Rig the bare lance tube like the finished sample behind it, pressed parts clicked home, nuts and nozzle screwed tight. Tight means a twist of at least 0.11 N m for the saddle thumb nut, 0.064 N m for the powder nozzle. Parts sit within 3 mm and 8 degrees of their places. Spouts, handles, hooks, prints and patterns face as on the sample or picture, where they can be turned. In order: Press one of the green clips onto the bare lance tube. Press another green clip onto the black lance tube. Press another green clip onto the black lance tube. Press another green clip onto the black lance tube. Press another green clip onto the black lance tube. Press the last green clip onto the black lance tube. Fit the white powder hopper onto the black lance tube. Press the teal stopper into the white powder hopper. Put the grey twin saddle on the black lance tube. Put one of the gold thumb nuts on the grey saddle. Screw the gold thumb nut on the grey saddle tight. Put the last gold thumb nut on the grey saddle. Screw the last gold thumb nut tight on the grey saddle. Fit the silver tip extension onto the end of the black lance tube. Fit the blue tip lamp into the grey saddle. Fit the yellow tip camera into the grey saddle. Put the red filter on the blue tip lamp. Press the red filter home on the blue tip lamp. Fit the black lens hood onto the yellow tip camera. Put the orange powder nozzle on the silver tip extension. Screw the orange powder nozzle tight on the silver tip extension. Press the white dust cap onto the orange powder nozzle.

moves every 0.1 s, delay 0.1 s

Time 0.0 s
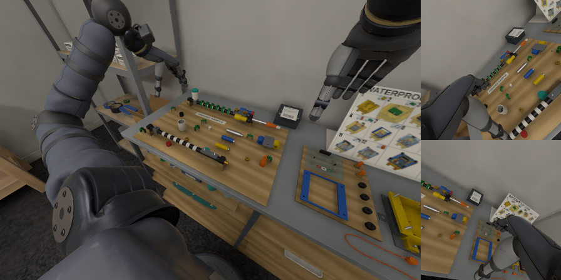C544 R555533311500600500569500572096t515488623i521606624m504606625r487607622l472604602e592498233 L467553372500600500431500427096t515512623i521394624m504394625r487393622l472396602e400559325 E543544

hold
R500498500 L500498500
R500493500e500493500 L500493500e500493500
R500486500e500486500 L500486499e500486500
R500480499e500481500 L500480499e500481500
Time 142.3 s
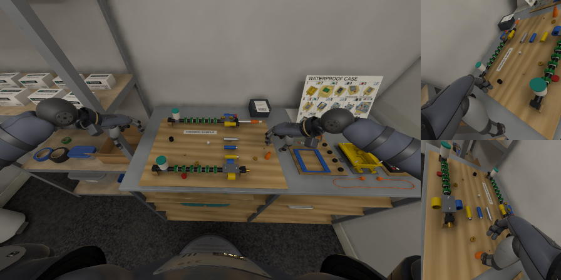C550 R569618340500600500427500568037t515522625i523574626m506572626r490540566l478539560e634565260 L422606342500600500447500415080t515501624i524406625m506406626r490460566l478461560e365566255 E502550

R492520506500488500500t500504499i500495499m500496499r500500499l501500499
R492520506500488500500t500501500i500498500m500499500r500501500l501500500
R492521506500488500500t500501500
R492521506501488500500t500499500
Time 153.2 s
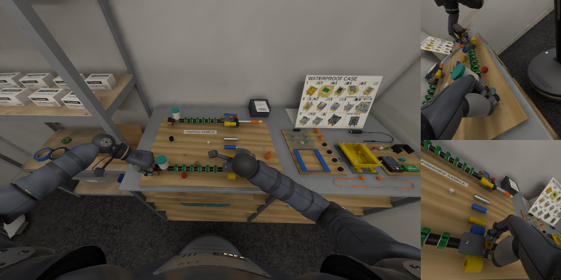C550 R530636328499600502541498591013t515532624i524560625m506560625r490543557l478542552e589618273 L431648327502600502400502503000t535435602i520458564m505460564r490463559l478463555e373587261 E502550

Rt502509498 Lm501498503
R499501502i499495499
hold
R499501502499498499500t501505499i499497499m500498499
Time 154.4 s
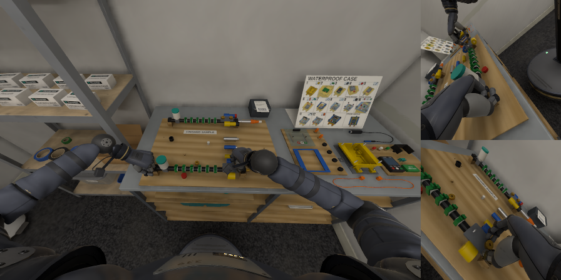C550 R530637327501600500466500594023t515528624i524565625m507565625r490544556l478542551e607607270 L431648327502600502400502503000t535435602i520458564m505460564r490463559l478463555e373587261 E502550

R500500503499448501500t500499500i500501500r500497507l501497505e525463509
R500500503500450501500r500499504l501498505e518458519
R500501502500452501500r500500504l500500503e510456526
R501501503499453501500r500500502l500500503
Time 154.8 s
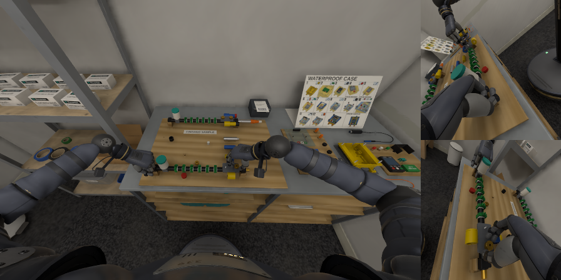C550 R530637327501600501407500536024t515527624i524566625m507566625r490541563l478539557e619586277 L431648327502600502400502503000t535435602i520458564m505460564r490463559l478463555e373587261 E502550

R501501504499452500500r500500502e487488526
R500501502499450500500r500500502e479497528
R499500502500448500500l501500501
R499500502500447500500 Lm501499503
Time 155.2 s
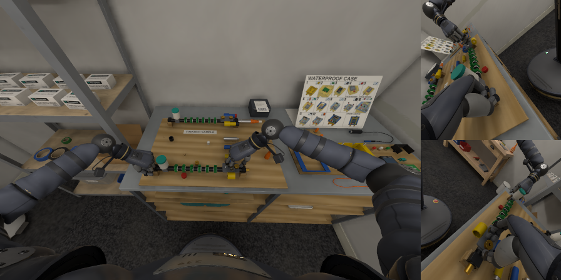C550 R530636327500600501407500464024t515527624i524566625m507566625r490541565l478539559e610583289 L431648327502600502400502503000t535435602i520458564m505460564r490463559l478463555e373587261 E502550

R499501502500447500500
R500501502499447499500
R500501502500446499500e460492529
R499501503500446499500
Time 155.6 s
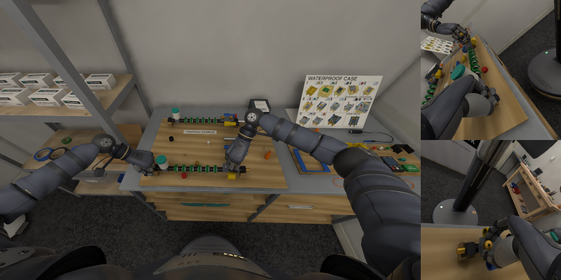C550 R530636327499600500451500413024t515527624i524566625m507566625r490541566l479539560e599583299 L431648327502600502400502503000t535435602i520458564m506460564r490463559l478463555e373587261 E502550

R499501502500447499500e466475526 Lm500498503
R499501502500448498500e469460526
R501501503500459498500e476459520
R501501502500472499500
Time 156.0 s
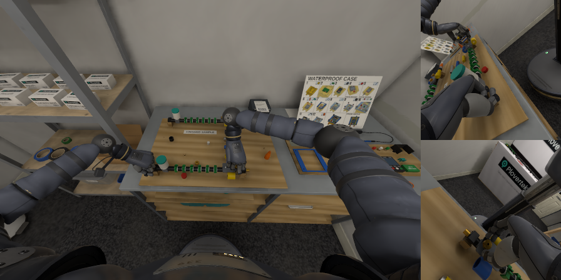C550 R530636327500600500526500403024t515527624i524566625m507566625r490541566l479539560e584573310 L431648327502600502400502503000t535435602i520458564m506460564r490463559l478463555e373587261 E502550

R501501502500486500500e494489504 Lm499498503
hold
hold
hold
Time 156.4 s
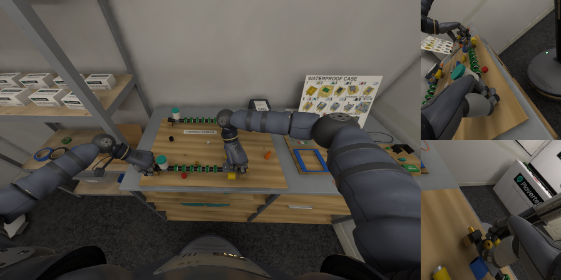C550 R530636328500600501543501410024t515527624i524566625m507566625r490541566l479539560e580566313 L431648327502600502400502503000t535435602i520458564m505459564r490463559l478463555e373587261 E502550

R499501502500502500500t500504500i500497500m500497500
R499501502500504500500t500505500i500496500m500495500
R500501502499504500500t500505500i500496500 Lm501499503
R500501502499504500500t500501500i499500500m500499500
R500501501500504500500t501505498i499499499m500499499r500500499l500500499
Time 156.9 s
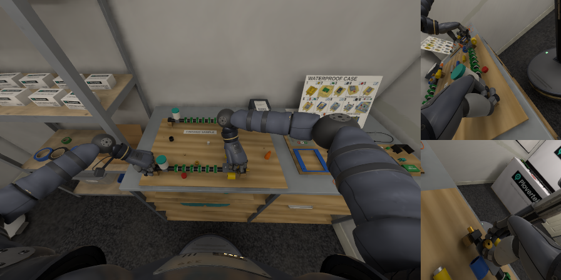C550 R530636328500600500539500408017t515531625i524563625m507562625r490541566l479539560e580566313 L431648327502600502400502503000t535435602i520458564m505459564r490463559l478463555e373587261 E502550

R500501501500507500500t501510497i499497499m500497498r500500497l500500497
R500501502500517500500t501513496i500495499m499495498
R500501502500528500500r500500497
R500501501500540500500t502511497i500495499r500500497l501501498e524505490
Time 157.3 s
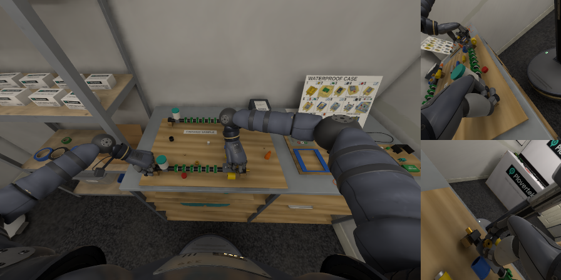C550 R530636328500600501520501402013t514533624i523562625m506560624r490541563l479539557e585568311 L432648327502600502400502503000t535435602i520458564m506460564r490463559l478463555e373587261 E502550

R501501501499548500500t503511497i499494498l501501498
R501501501499552501500r500500497l501501498e538504481
R500501501500553501500m500497499r500500497l500500498
R500501501500553501500t504512497l500500498
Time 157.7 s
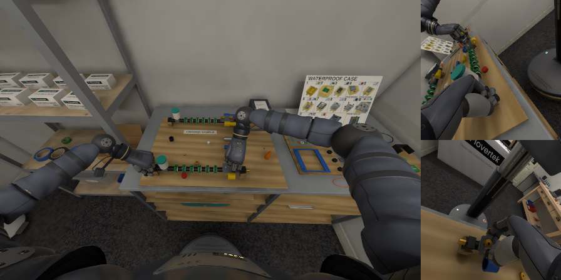C550 R530636328500600500460500408013t513533624i524561625m506560624r490541560l479540555e595569306 L432648327502600502400502503000t535435602i520458564m506460564r490463559l478463555e373587261 E502550

R500501501500553501500r500501497l500500498e541497471
R500501500500553501500
R499501500500552501500i499495499r499501498l500501498
R499501500499546501500
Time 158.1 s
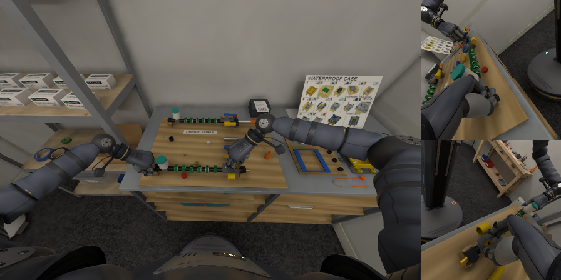C550 R530636328501600501404501472013t514533624i524561625m506559624r491542557l479540552e614568291 L431648327502600502400502503000t535435602i520458564m506460564r490463559l478463555e373587261 E502550

R499501500499539501500 Lm500499502
R499501501500536500500r500502499l500501499
R498501500500534500500
R498501500500534501500
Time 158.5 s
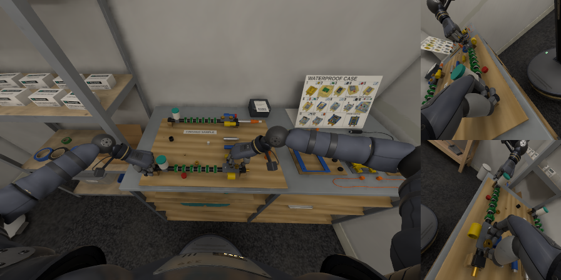C550 R530636328501600500405501530013t514533624i523561625m506560624r490543556l478542551e620566286 L431648327502600502400502503000t535435602i520458564m506460564r490463559l478463555e373587261 E502550

R498501500500534501500 Lm499498503
R498501500500537500500
R497501501500540500500
R497500502500544500500
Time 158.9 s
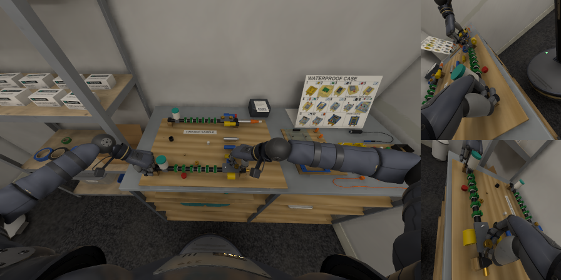C550 R530636327500600500427501569013t514533624i523562625m506560624r490543555l478542550e621570283 L431648327502600502400502503000t535435602i520458564m505460563r490463559l478463555e372587261 E502550

R497500502501549500500
R497501502501552500500t505511497i499494498e468532518 Lm501499503
R497500502501553500500
R498500502500547500500 Lm501499504
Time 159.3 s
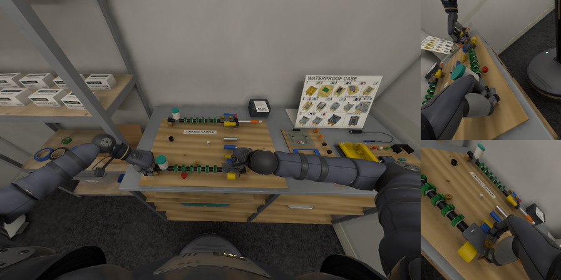C550 R530637328500600500489500599013t514533624i523561625m506560624r490543555l478542550e612583287 L431648327502600502400502503000t535435602i520458564m505460563r490463559l478463555e373587261 E502550

R498500502500535500500e468519515
R498500502500521499500 Lm500498504
R498500502500510499500
R498500502500503500500
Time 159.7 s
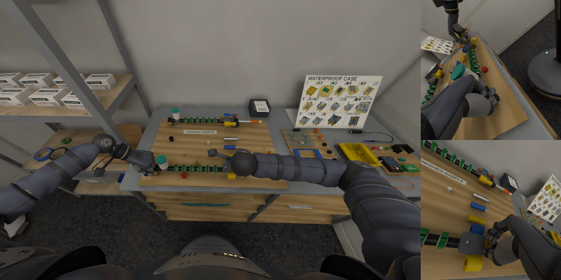C550 R530636327500600500542500591013t514533624i523562625m506560624r490543555l478542550e599592293 L431648327502600502400502503000t535435602i520458564m506460564r490463559l478463555e373587261 E502550

Lm500498503
hold
R498500503500498500500t502506498i499496498m500498499
R498500503500496500500t500501500i500499500m500499500
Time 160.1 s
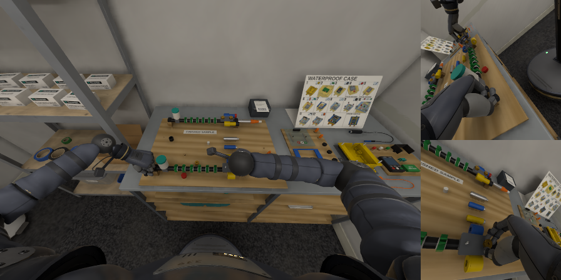C550 R530636327500600500543500590013t514533624i523562625m506560624r490543555l478542550e599592293 L431648327502600502400502503000t535435602i520458564m505460564r490463559l478463555e373587261 E502550

R498500503500489500500t500499500i500501500m500502500
R498501502500478500500t500498500i500503500m500503500
R499501502500466500500t501497500i500504500m500504500
R500501502500455500500e537472483
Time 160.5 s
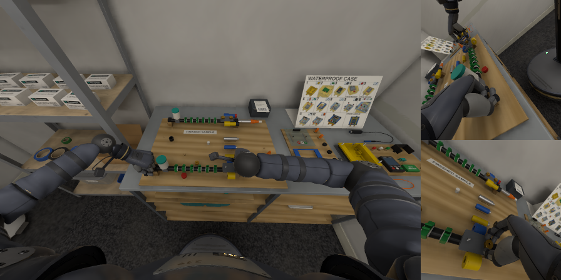C550 R530637328500600500513500599018t514531624i523564625m506563624r490543555l478542550e607588290 L432648327502600502400502503000t535435602i520458564m505460564r490463559l478463555e373587261 E502550

R500501502500449500500t500498500i500501500m500502500
R500501501500447500500t500498500r500499502l500499501
R500501501499449500500m500501501r500498506l501498505e522467489
R500501502499454501500m501501501r500498504l500498504e512463500
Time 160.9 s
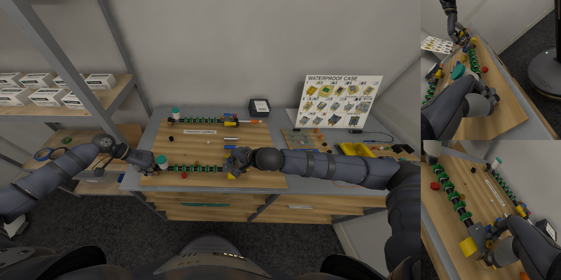C550 R530637327501600500448501585022t514528624i523566625m506565624r490543556l478541551e618578284 L431647327502600502400502503000t535435602i520458564m505460564r490463559l478463555e373587261 E502550

R499500503500458501500r500499503l501498506e503459510
R499500503500463501500i500501500m500501500r500498504e496457516
R500500503500468500500m500501500l501499504e490463518
R501501503500471500500
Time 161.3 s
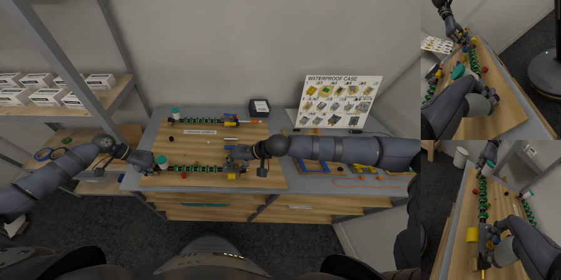C550 R530637327500600501407500536024t514528624i523566625m506566625r490540563l479539558e619557289 L431648327502600502400502503000t535435602i520458564m505460564r490463559l478463555e373587261 E502550

R501501503499471500500r500500502
R500501503499467500500r500500502
R499501501499463500500e487511512
R499500501500459500500r500501501
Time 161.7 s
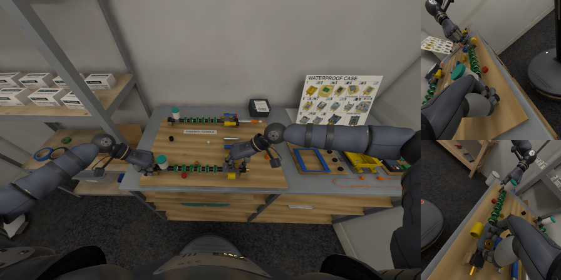C550 R530636328500600500400500496024t514528624i523567625m506566625r490540565l479539559e616558292 L431647327502600502400502503000t535435602i520458564m505460564r490463559l478463555e373587261 E502550

R499500502500454500500
R499501502500449500500e467509525
R499501502500447500500l500500501
R499501502500446499500e457501527
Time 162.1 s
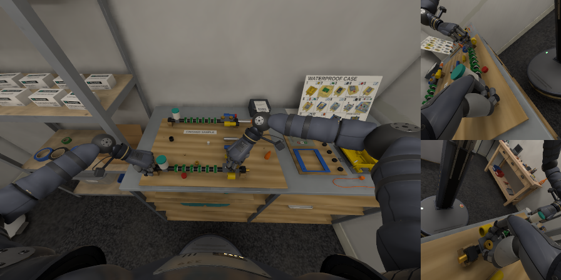C550 R530637328499600501426500432024t514528624i523567625m506566625r490540566l479539559e606563300 L431648327502600502400502503000t535435602i520458564m505460564r490463559l478463555e373587261 E502550

R500502502500446499500
R500501502500447499500e458496521
R500501502500447499500
R500501503501452499500
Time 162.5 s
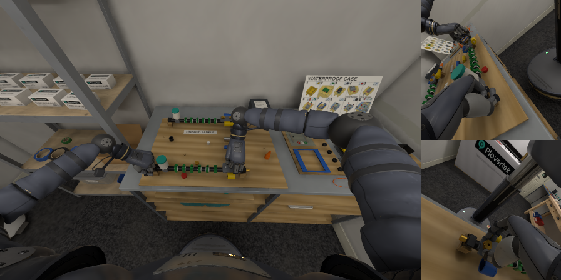C550 R530636327499600500497500400024t514528624i523567625m506566625r490540566l479539560e589563310 L431648327502600502400502503000t535435602i520458564m505460564r490463559l478463555e373587261 E502550

R500501502500464499500e477495508
R501501502500477499500
hold
R500502502501498499500 Lm500499502
